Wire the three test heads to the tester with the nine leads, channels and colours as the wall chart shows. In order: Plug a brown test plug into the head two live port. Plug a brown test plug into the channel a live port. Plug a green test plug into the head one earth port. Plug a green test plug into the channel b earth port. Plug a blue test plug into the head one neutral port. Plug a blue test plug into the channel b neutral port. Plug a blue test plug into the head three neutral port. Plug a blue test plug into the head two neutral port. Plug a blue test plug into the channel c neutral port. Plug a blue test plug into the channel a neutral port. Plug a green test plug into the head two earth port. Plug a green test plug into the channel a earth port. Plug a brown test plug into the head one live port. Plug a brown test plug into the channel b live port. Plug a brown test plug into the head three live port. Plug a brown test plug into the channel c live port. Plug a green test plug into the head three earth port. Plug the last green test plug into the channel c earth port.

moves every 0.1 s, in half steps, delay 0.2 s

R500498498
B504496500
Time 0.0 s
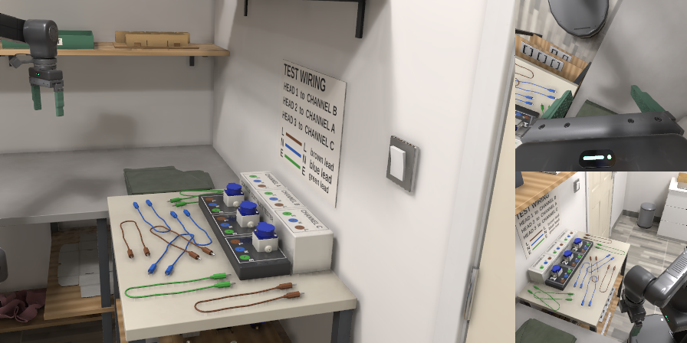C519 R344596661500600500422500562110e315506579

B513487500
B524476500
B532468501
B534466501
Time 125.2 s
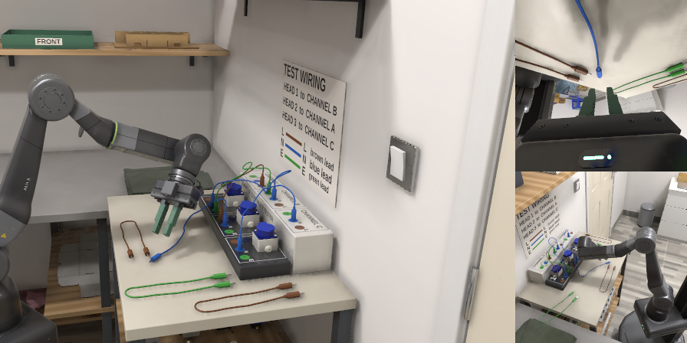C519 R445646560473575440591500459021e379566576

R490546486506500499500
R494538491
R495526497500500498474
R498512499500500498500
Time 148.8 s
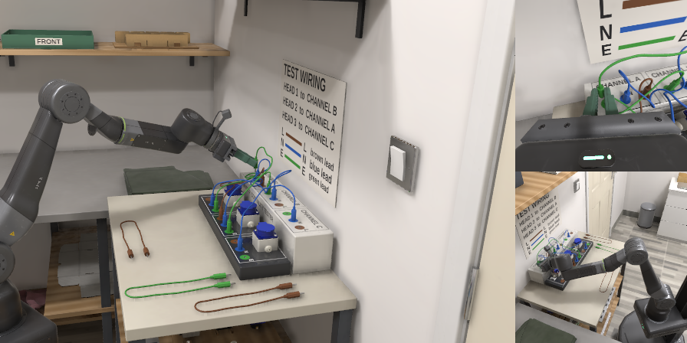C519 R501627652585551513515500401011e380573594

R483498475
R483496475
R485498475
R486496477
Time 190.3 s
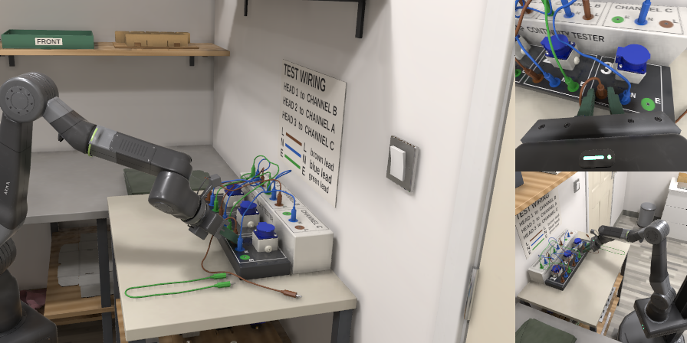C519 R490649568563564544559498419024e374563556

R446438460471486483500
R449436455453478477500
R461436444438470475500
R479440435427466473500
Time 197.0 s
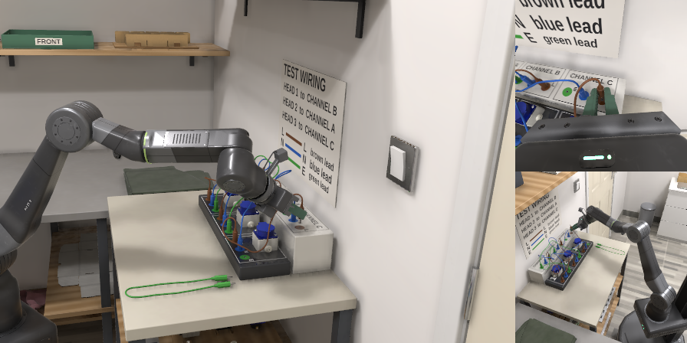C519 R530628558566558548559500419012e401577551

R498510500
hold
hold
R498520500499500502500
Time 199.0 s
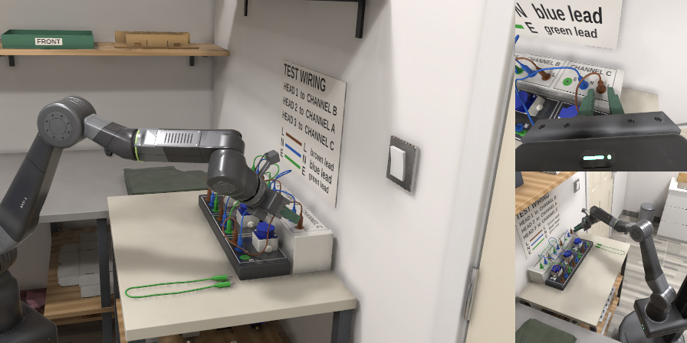C519 R524627553566559546559496420024e397575550

R452444467444470465500
R450442467432464460500
R449444472426460459500
R448452474422458460500
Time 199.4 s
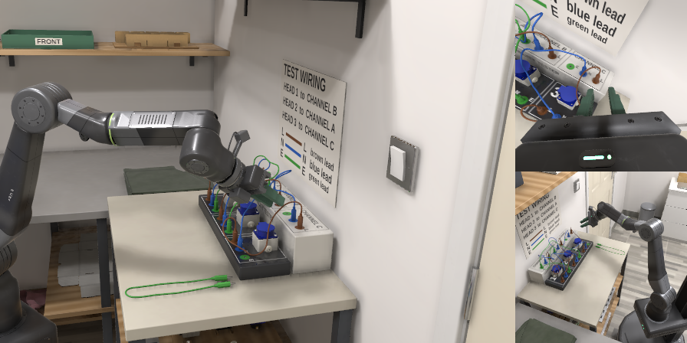C519 R514615546572558538567457439027e384567550

R445486477417456467500
R440522482415452474500
R443544486416448480500
R447552485417446484500
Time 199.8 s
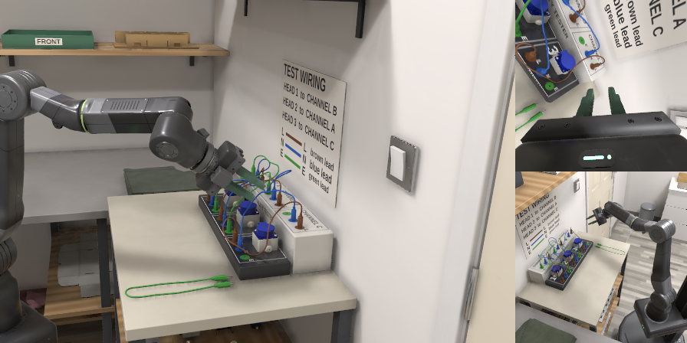C519 R502609540577557527559420500027e370561552

R449558486416446486500
R447558487417444490500
R445560487422442493500
R447564485424440494500
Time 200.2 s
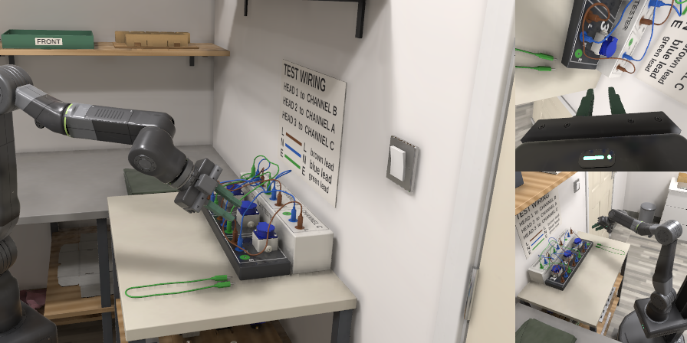C519 R490621537575563520535436568027e361559553

R451566488434444498500
R460564489445452502500
R478560495458462505500
R496554501470472505500
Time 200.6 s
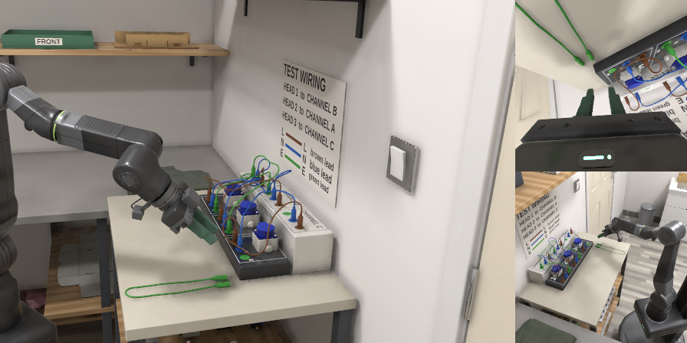C519 R480635534570570516497481598027e357558553

R509538504484484504500
R516522504
R513508503
R507504502
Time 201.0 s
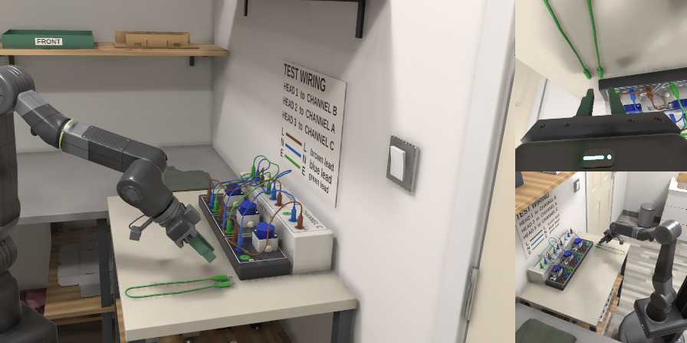C519 R480645534565575514480499598027e362559553

R502500501
hold
hold
hold
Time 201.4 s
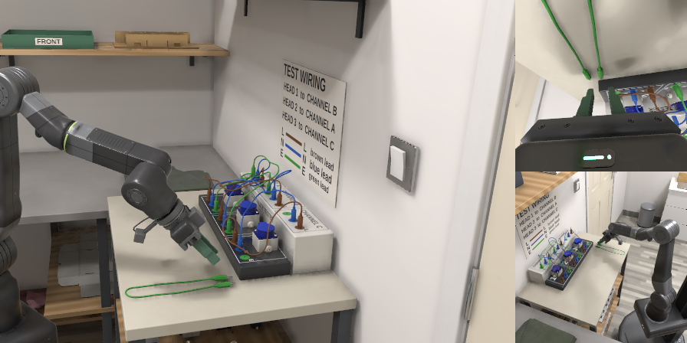C519 R481647534565575514480499598027e365560553

R509518504498500499494
R518538508498498499500
R518550508
R514546505
R505536503
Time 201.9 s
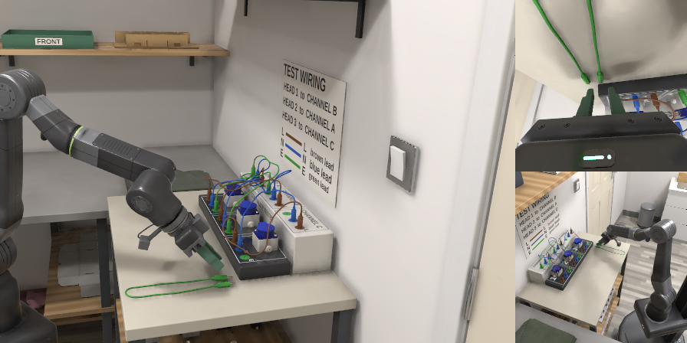C519 R484652535565575514479500598025e368561552

R500524502500500500479
R500512502
hold
hold
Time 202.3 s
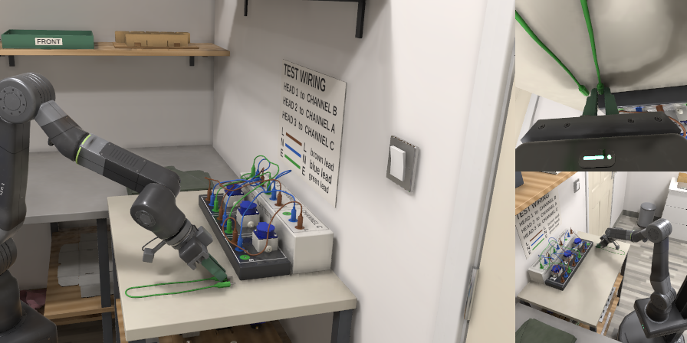C519 R486658535565574514479501598012e374563552

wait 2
R496490501499500504500
R494474500501504506500
R494464500515518502500
R494466501532532502500
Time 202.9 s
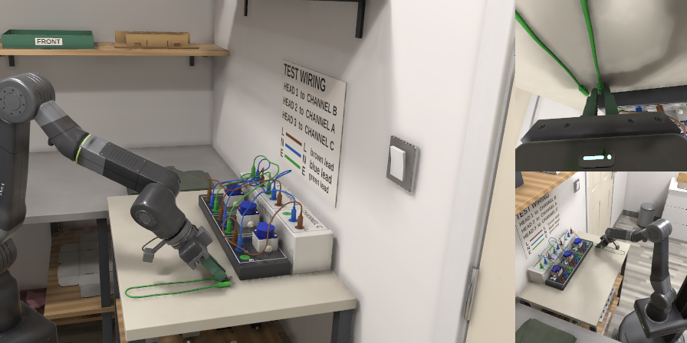C519 R485658535564575514479500598011e373563552

R499468504547546505500
R504466509558558508500
R507468513566566510500
R508470515573570512500
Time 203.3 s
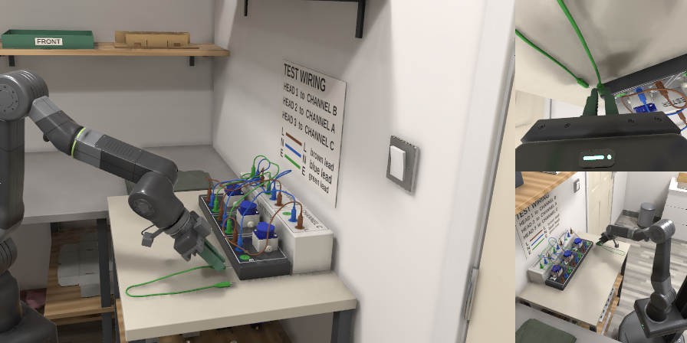C519 R485651535565574515502478598011e369561552

R510472514576570516500
R510472514579570517500
R512476515579568519500
R512476515577568520500
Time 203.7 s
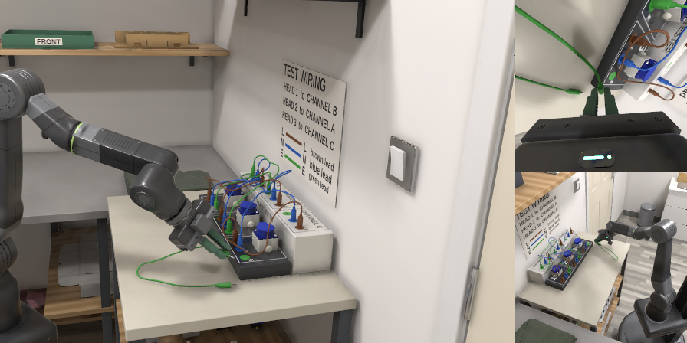C519 R487645538567571520549437560011e368561552

R513478517578568522500
R515476519578566523500
R517480518579564525500
R519482520579562525500
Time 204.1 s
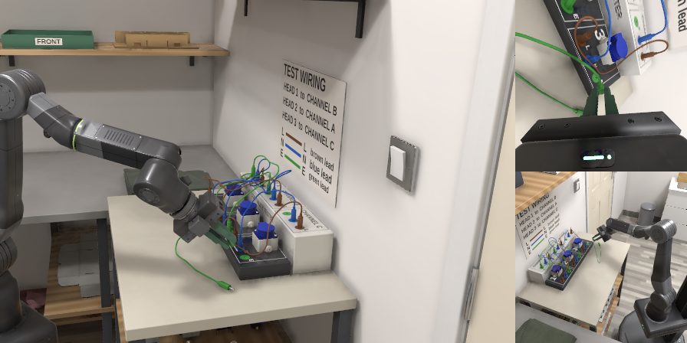C519 R490640541569568526572432486011e368561552

R519490520570556525500
R521498519560548524500
R520508515546536519500
R518516512531524515500
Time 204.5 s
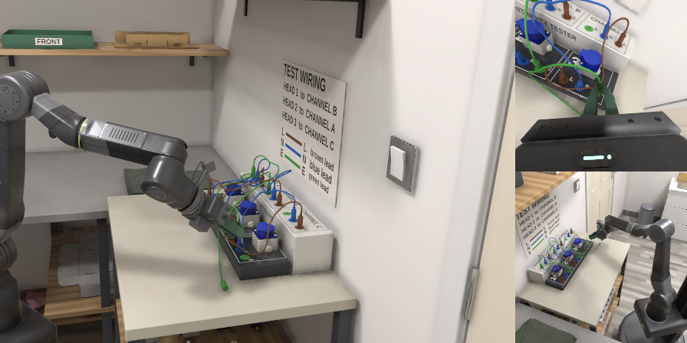C519 R494636545569564532560473425011e371562552

R510518508517512508500
R505514505
hold
hold
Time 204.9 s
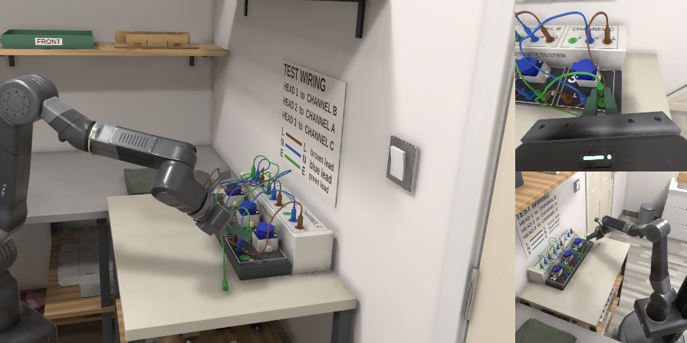C519 R499639548569564535546500411011e376564551

hold
R489516497497500503500
R482532494494500508500
R486530495
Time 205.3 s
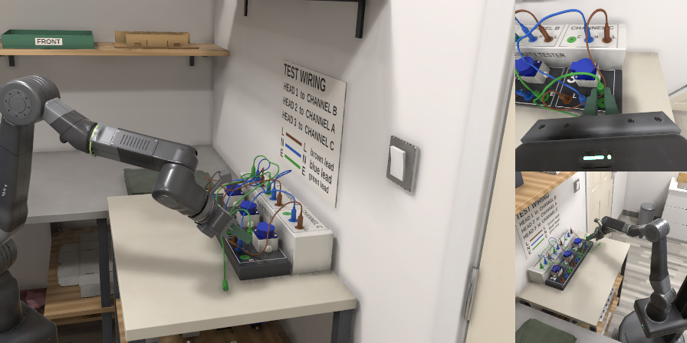C519 R499640548569564535546500411011e376564551

R496520499
R498516499498500500500
R498516500
R498512500
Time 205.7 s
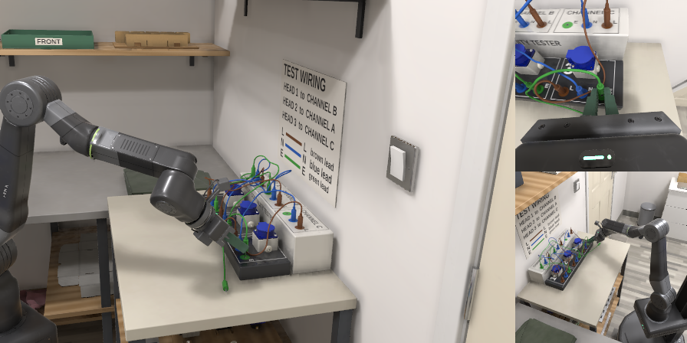C519 R497646547566567533546499411011e378564551

hold
hold
R499518502499500502500
R499534502499500504500
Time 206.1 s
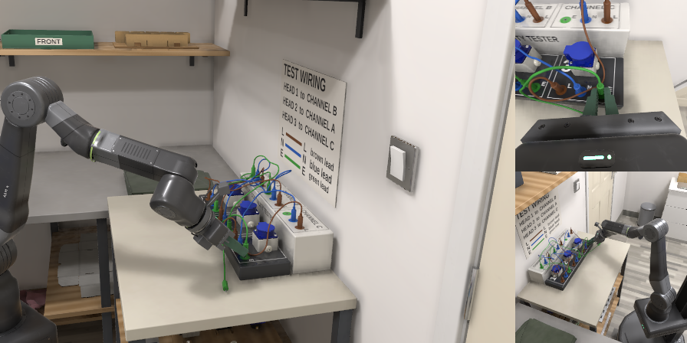C519 R497648547567567533546499411011e378565551

R499534502
hold
R500500502498500500500
hold
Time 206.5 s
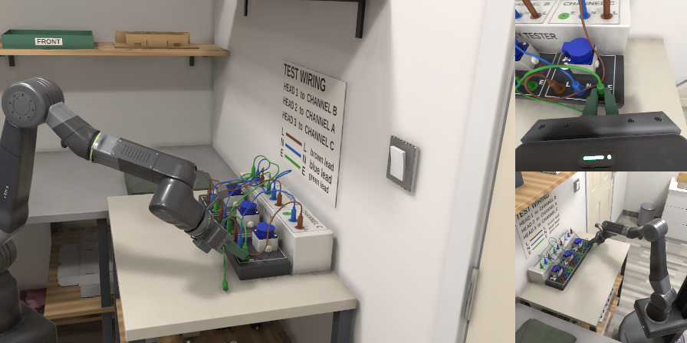C519 R497650547567566533545499411012e379565551

hold
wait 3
R500500502500500500512
hold
hold
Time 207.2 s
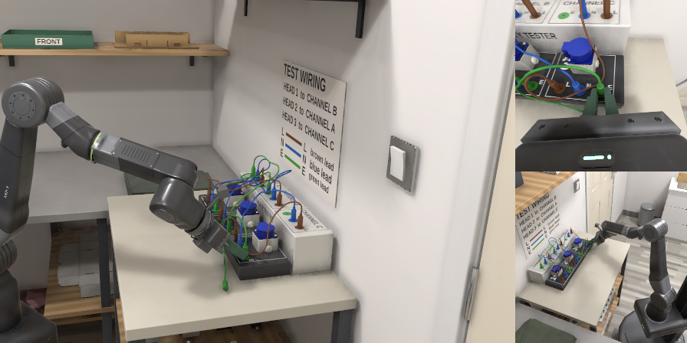C519 R497650547567567533545499411012e379565551

hold
hold
hold
R496498499
R482484492
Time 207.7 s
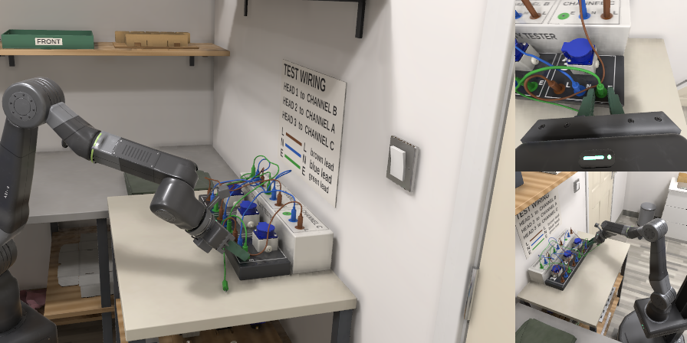C519 R497650547567567533545499411024e379565551

R467466484498500499500
R455454478489494499503
R453452477480484501500
R457454478462470505500
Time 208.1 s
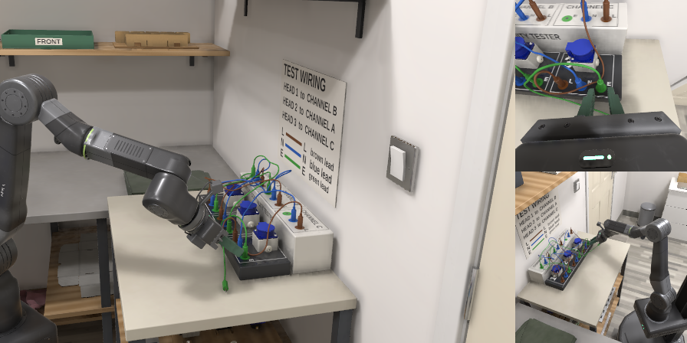C519 R492646544567567532546497411024e375563551

R462458481443458510500
R469458483426446517500
R479458481417440521500
R504482474413440532500
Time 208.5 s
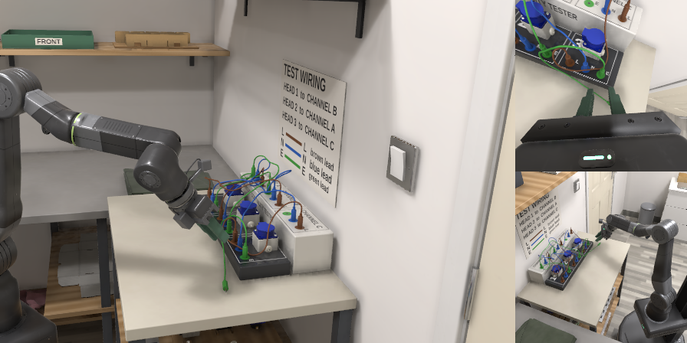C519 R483636540556580523567473431027e366560552

R526512473412446543500
R531536478417454548500
R523544484425460548500
R512544491441470544500
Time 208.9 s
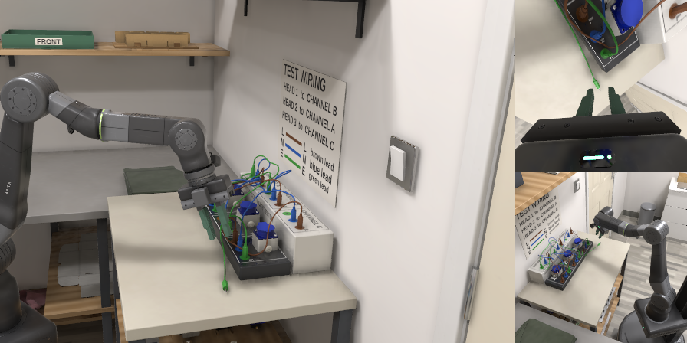C519 R485635534529594485594469488027e375563557

R505540495457482534500
R499530490476490519500
R498520484
R498512484
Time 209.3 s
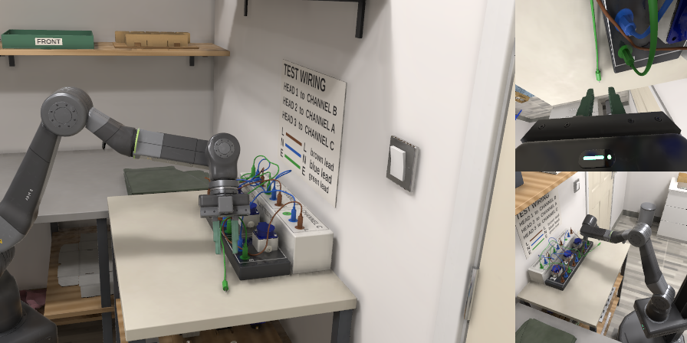C519 R487644532508587452599499514027e392572563

R500508492
hold
hold
hold
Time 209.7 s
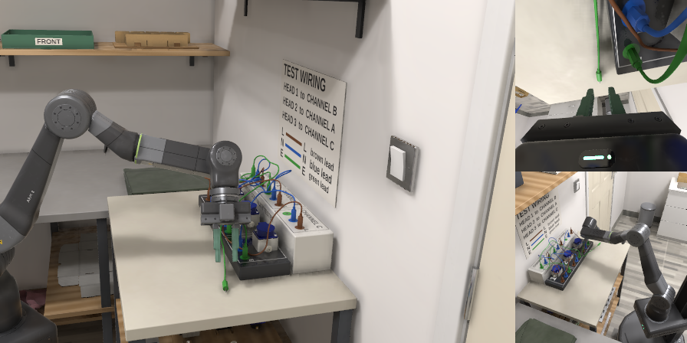C519 R488647529508587451599500515027e394573563

R496518493502502500500
R495540487502502501500
R497550488
R498544492502502500500
R497534495
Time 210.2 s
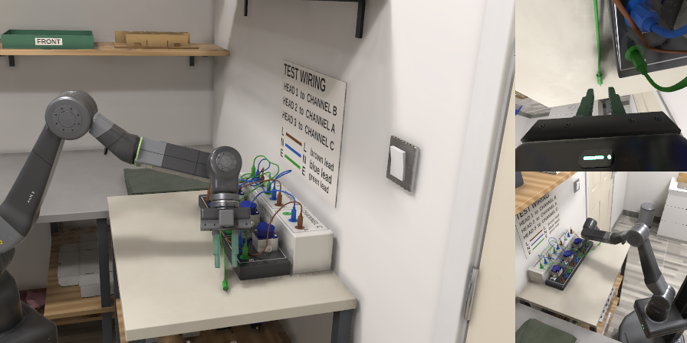C519 R487651528507587452599500514027e396574562

R497524497500500500473
hold
R498502500
hold
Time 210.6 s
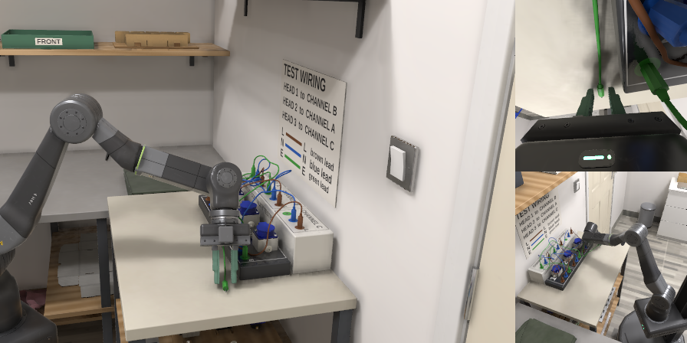C519 R487659526506588452599500513027e398575562

hold
hold
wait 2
R497480505501500498500
R498460509503500495500
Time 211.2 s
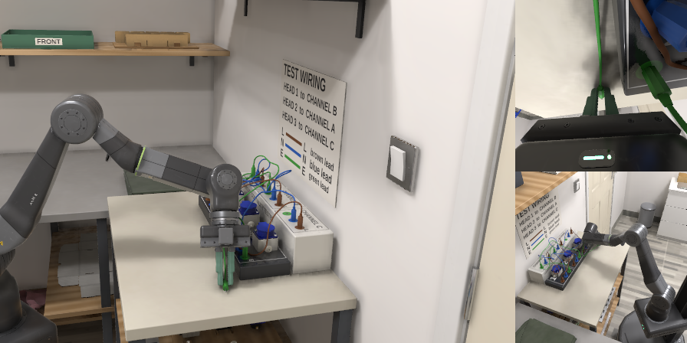C519 R487660526506588452599500513012e398576562

R499436513509504485500
R502420514516508473500
R507404519527514460500
R513396526537518451500
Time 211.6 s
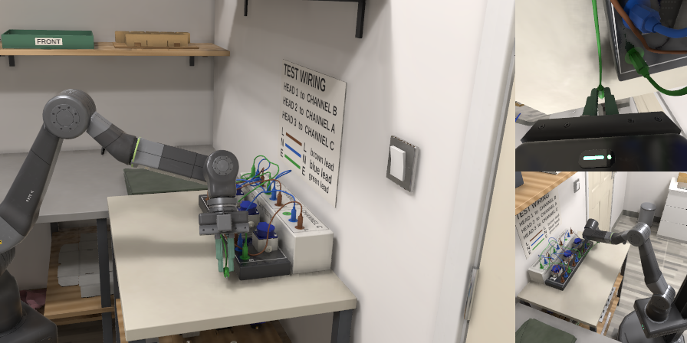C519 R488650529512589456599492511012e394573562

R519392534545522449500
R525394543551524448500
R533402556558524450500
R540408566560522454500
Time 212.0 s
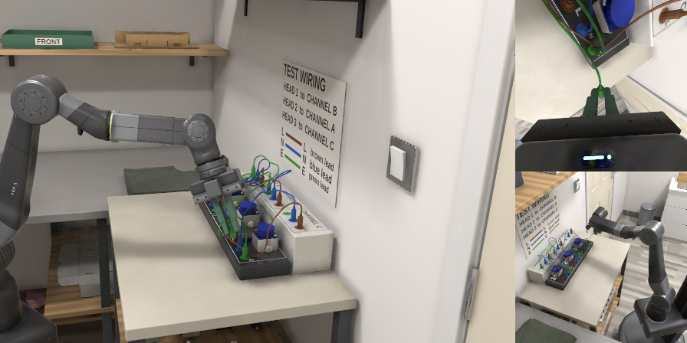C519 R491627535540589478590457489012e379565559

R546418575563520457500
R550426582567520462500
R551434588570518468500
R554448591570516474500
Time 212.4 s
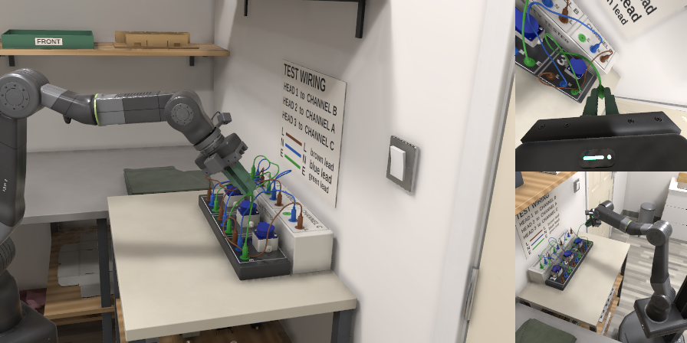C519 R501608550567574508567444451012e370561558

R552490590567514487500
R548536583562514499500
R544572561551514508500
R538588544542514512500
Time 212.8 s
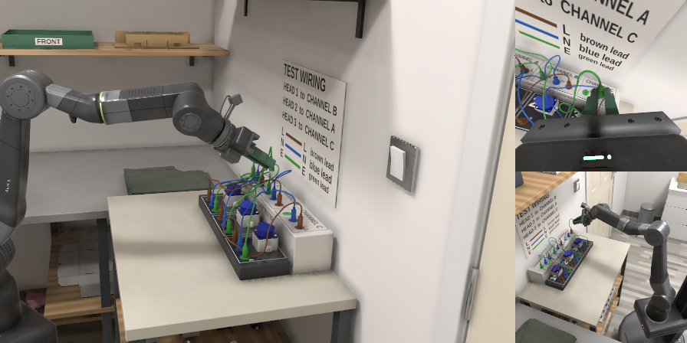C519 R512602569579554531552469420012e372562559

R532582529530510511500
R526562520518506508500
R517538510510502506500
R508520506
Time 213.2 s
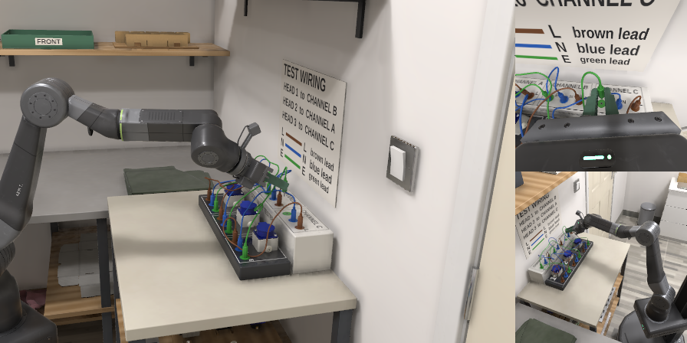C519 R521618577578550538545497411012e383567561

R500508502500500500500
hold
hold
hold
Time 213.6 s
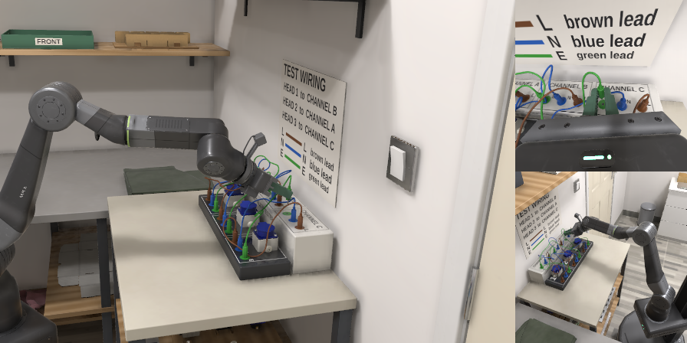C519 R523623578577550539545500411012e387569561

R490490494
R483482490
R476480486
R476488486
R483494492
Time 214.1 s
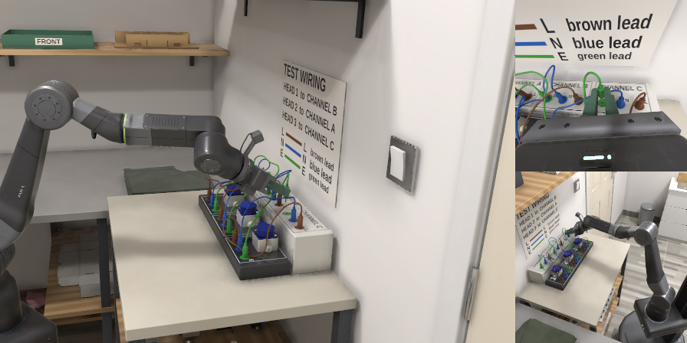C519 R521620577577550539545500411012e385568561

hold
hold
hold
hold
hold
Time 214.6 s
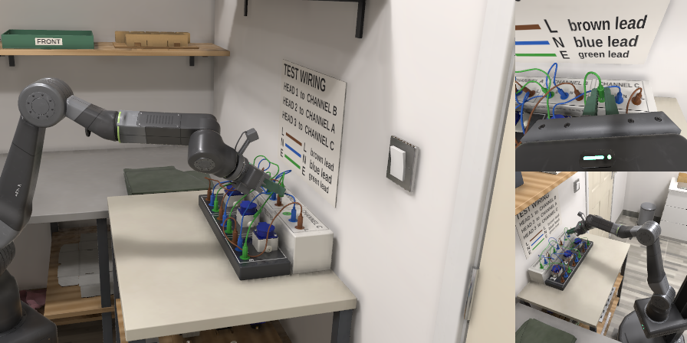C519 R518620575577550539545500411012e382566560

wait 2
R498516500
R501534504
R505534505
R508524508
R511516510
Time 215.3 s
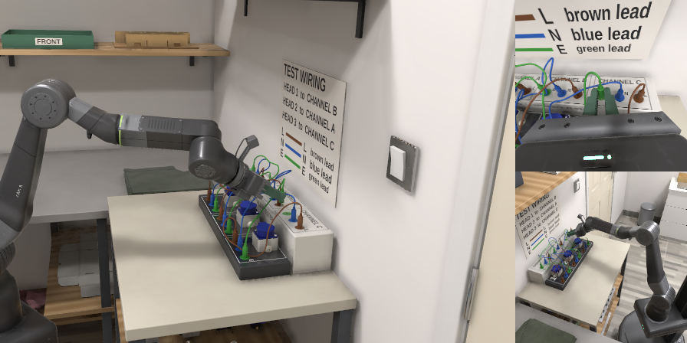C519 R519625576577550539545500411012e384567560

R513508511
R511502510
R508500506
R503500503
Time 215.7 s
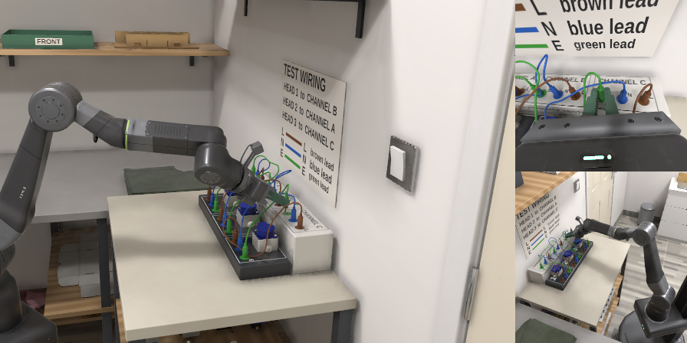C519 R522628578577550539545500411012e387569561

R499502502
R496510501
R498516499
R498512499
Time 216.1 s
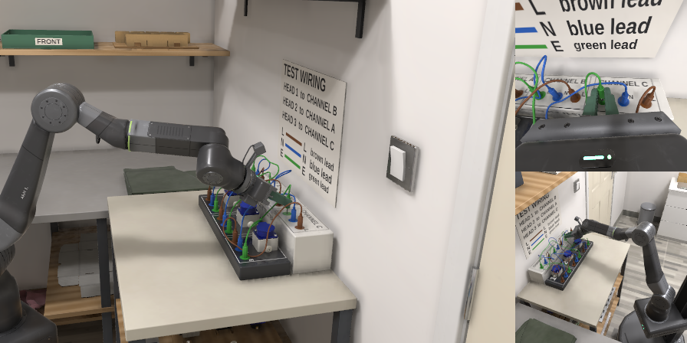C519 R523629579577550539545500411012e388569561

hold
hold
R498522500499500502500
R499536502497500505500
